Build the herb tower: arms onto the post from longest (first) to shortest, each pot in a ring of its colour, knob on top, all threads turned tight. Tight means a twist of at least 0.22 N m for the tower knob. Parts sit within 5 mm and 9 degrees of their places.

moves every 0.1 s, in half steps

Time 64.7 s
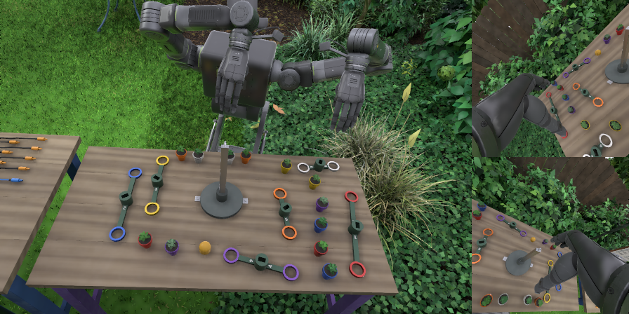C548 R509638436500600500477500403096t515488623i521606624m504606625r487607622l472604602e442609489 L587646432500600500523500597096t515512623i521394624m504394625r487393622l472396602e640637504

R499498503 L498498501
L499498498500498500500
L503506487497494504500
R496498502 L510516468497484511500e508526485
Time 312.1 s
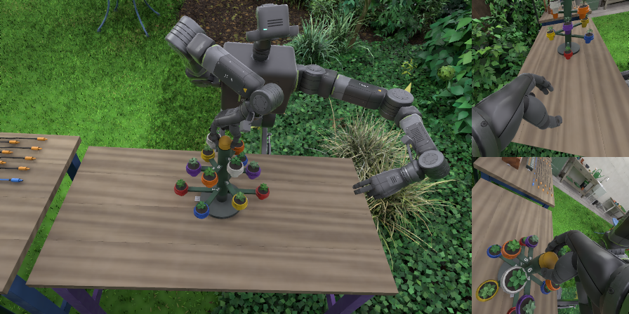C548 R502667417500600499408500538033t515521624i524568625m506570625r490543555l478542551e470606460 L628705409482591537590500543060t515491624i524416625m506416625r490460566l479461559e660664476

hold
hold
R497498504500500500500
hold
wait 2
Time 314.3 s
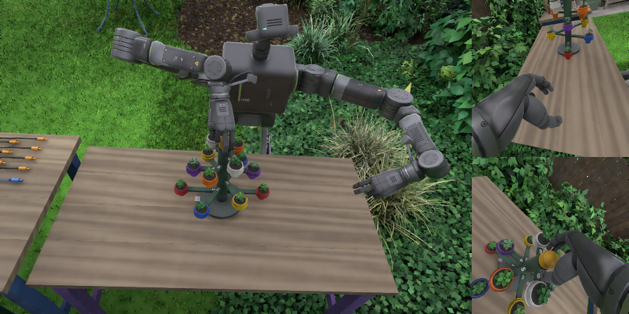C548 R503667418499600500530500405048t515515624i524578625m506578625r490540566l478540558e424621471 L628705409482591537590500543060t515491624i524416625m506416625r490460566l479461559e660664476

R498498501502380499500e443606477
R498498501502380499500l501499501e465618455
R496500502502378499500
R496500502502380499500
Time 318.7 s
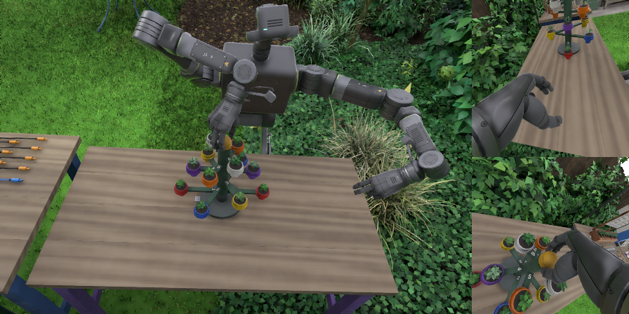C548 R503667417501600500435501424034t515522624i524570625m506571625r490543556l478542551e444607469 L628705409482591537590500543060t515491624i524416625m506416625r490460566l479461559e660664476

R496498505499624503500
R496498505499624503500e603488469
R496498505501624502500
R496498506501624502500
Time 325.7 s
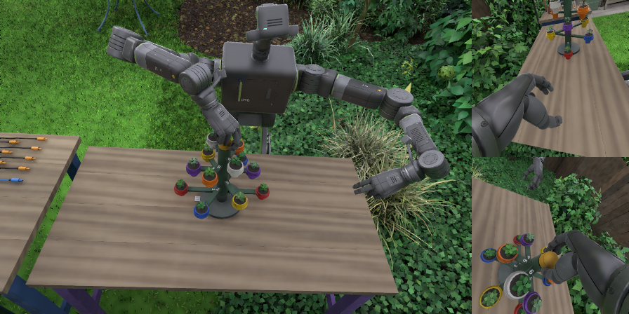C548 R503668418499600501578501437034t515522624i524570625m506571625r490541559l479540554e420621477 L628705409482591537590500543060t515491624i524416625m506416625r490460566l479461559e660664476

R495498503498608501500e557412549
R495498503498606501500e559436519
R495498503498606501500r500501499l500501499e558460486
R495498503496614502500e563476456
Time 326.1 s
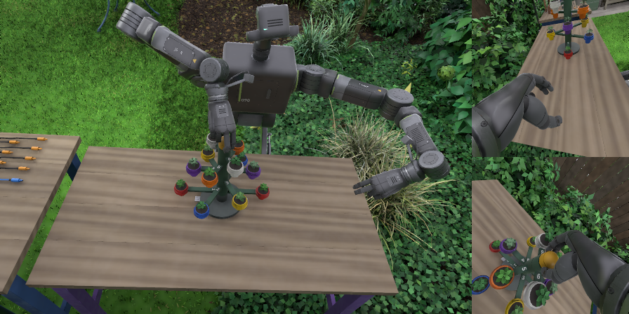C548 R503668417501600501519501402033t515522624i524570625m506572625r490542557l478541552e430608482 L628705409482591537590500543060t515491624i524416625m506416625r490460566l479461559e660664476

R495498503497620504500e573488433
R495496503499624503500e581502418
R495496503499624503500e592498426
R496498505499626503500t499522494r500501499
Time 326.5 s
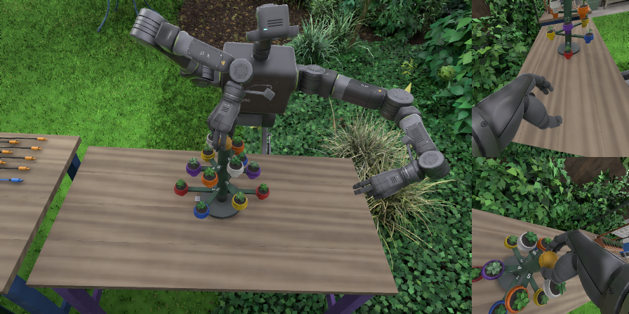C548 R503668417501600501444501417034t516522624i524570625m506571625r490542556l478541551e444607469 L628705409482591537590500543060t515491624i524416625m506416625r490460566l479461559e660664476

R496498505499624503500t498519495i499490497m500489496l500501499
R496498505499624503500t498522494i499488497m500488496e604488471
R496498506501624502500t499523494m500487496
R496496506500624500500
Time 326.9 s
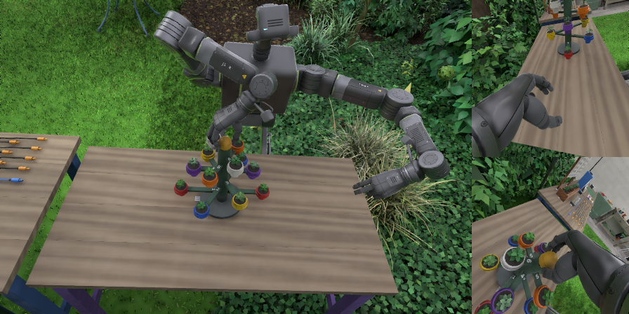C548 R503668417500600500401500485034t515522624i524569625m507571625r490543555l478542551e463605463 L628705409482591537590500543060t515491624i524416625m506416625r490460566l479461559e660663476

R496496506500612500500
R496496506501574502500
R498496505501532502500
hold
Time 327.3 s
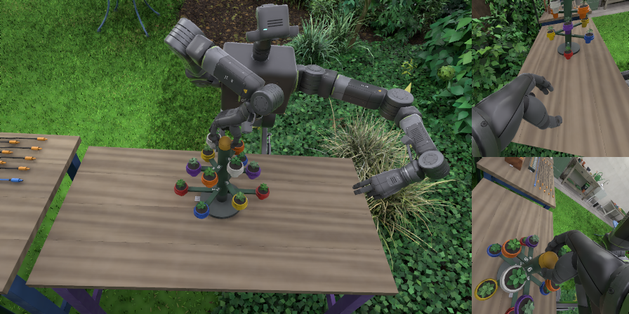C548 R502668417499600500407499537034t514521624i524569625m507571625r490543555l478542550e470607459 L628705409482591537590500543060t515491624i524416625m506416625r490460566l479461559e660663476

hold
R497498504500500500500
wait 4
R497498504500500500500t502524493
hold
hold
hold
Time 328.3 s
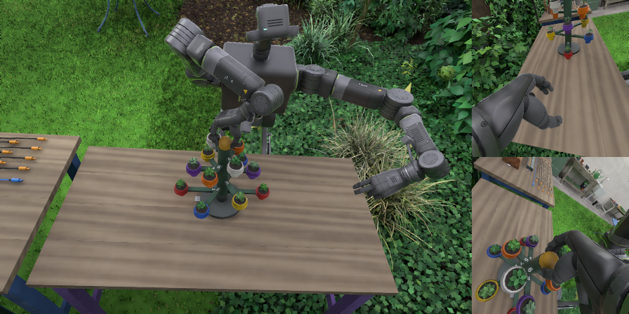C548 R502668417499600499408500538033t514521624i524569625m507571625r490543555l478542550e470607459 L628705409482591537590500543060t515491624i524416625m506416625r490460566l479461559e660663476

R498498505502494499500t501516496i499493498m499492497
R499496507502490499500t500504500i500498500m500498500
R499496507502488499500t500499500i500501500m500501500
R500496504502480499500t499499500i500501500m500502500
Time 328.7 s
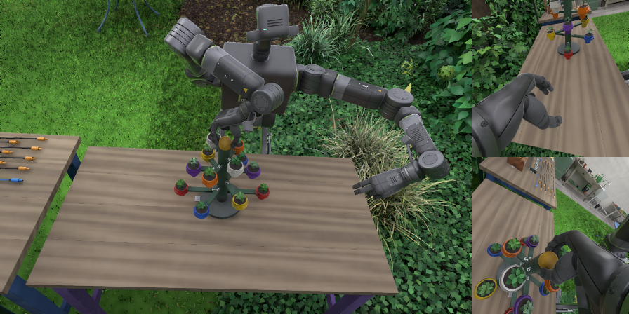C548 R502668417499600500406500533037t515519624i525570625m507572626r490543555l478542550e469607459 L628705409482591537590500543060t515491624i524416625m506416625r490460566l479461559e660664476

R500498504502446499500t499499500i500502500m500502500
R499498503500408500500t499499500i500502500m500503500
R497498504500384500500t499495500i499506500m500506500r500499502l500499501e440490527
R498498501500378500500t500497500i499507500m500505500r500496504l501497503
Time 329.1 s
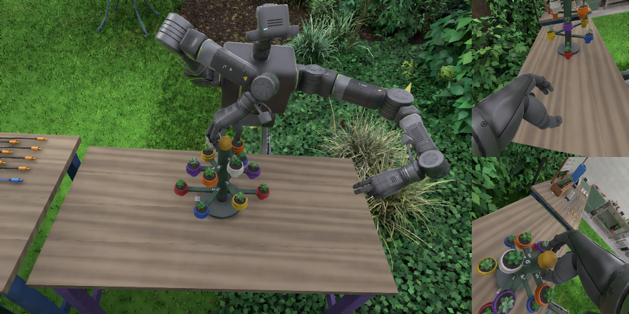C548 R502668418500600500403500475045t514516624i524575625m507577626r490542557l478542551e462605462 L628705409482591537590500543060t515491624i524416625m506416625r490460566l479461559e660664476

R498498501500378500500i499505500r500499505l501497504
R498498501500376500500t501500500r500499503l501499506e398520525
R499498503500376500500r500501505
R497498504502378499500l500500503
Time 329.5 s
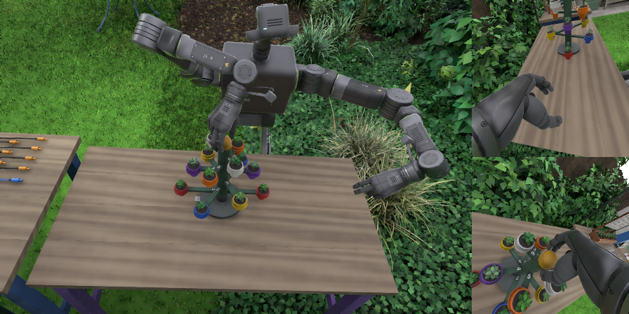C548 R503668418500600500452500412049t515515624i524579625m507579626r490541563l479540557e443609467 L628705409482591537590500543060t515491624i524416625m506416625r490460566l479461559e660663476

R497498504502378499500l500500502e387568520
R496498502500376500500r500500502
R499498503500378500500
R499500503500382500500r500499501l501500501
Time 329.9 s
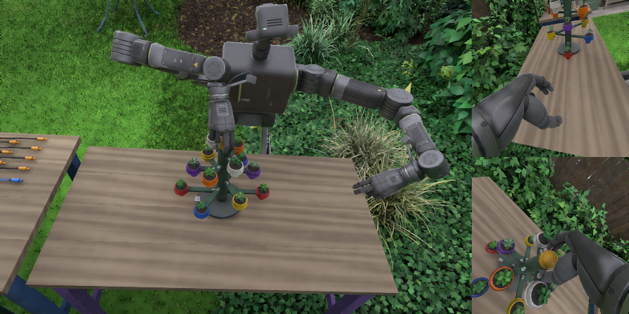C548 R503668418499600500531501405049t515515624i524579625m507579626r490541565l478539559e423623470 L628705409482591537590500543060t515491624i524416625m506416625r490460566l479461559e660664476

R498498501502382499500r500499501e448598482
R498498501502380499500e468610460
R496500500502378499500
R496502502502380499500
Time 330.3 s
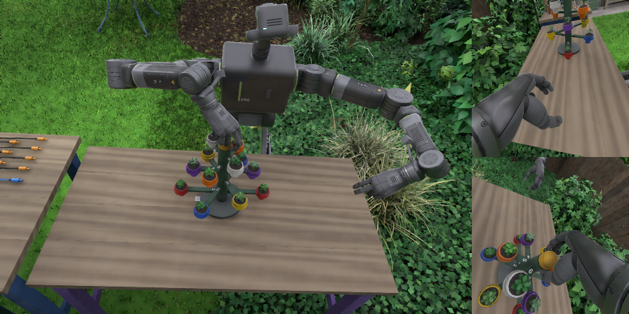C548 R502668417499600501589501454049t515515624i524579625m507579626r490540566l479539560e416642464 L628705409482591537590500543060t515491624i524416625m506416625r490460566l479461559e660663476

R498498501500380500500
R499498503500378500500
R499498503500376500500
R499500503502376499500e580510432
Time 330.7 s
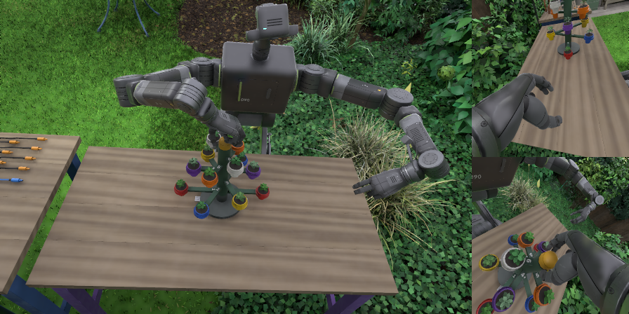C548 R502668418499600500595501532049t515515624i524579625m507579626r490540566l479539560e425649453 L628705409482591537590500543060t515491624i524416625m506416625r490460566l479461559e660663476

R501498502500376500500
R499498503500376500500e598492441
R499498503501392502500e585472460
R499498503501412502500e564430489
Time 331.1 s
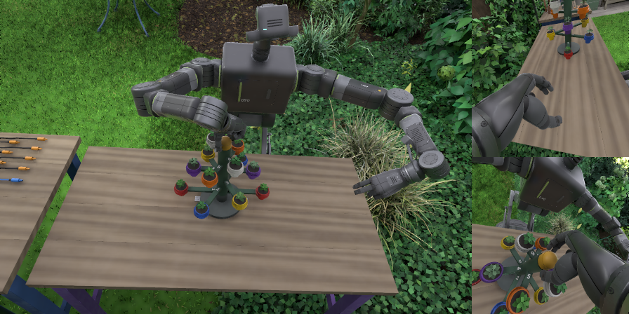C548 R503668418500600501547499588049t515515624i524579625m507579626r490540566l479539560e441648442 L628705409482591537590500543060t515491624i524416625m506416625r490460566l479461559e660664476

R497498504499428503500e557392514
R496498505498438501500e556378530
R494500501500462500500e542416525
R497496499500484500500
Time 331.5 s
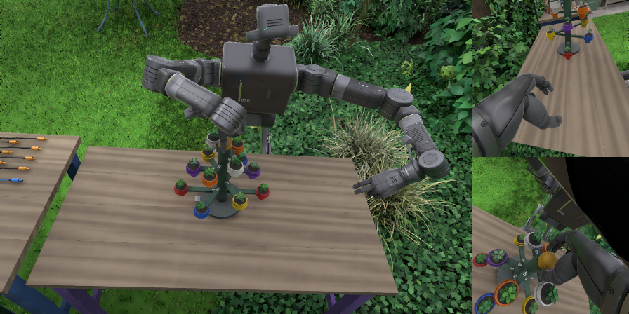C548 R503667418500600500514500599049t515515624i524579625m507579626r490540566l479539560e451629447 L628705409482591537590500543060t515491624i524416625m506416625r490460566l479461559e660664476

hold
R496500502
hold
hold
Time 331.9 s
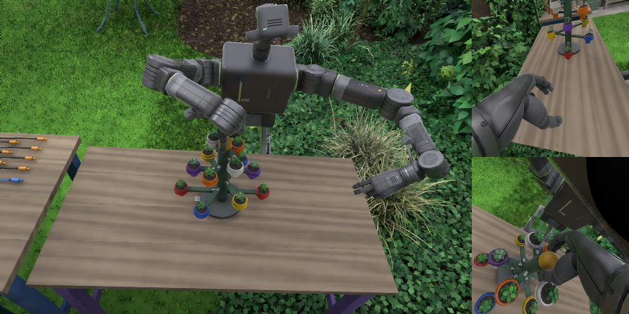C548 R502668418499600500514500599049t515515624i524579625m507579626r490540566l479539560e451628447 L628705409482591537590500543060t515491624i524416625m506416625r490460566l479461559e660663476

R499498503500504500500t500503500i500497500m499497500
R498498501500508500500t500505500i500495500m499494500
R496498502500510500500t500505500i500495500
R496498502500518500500t500504500i500495500m500494500
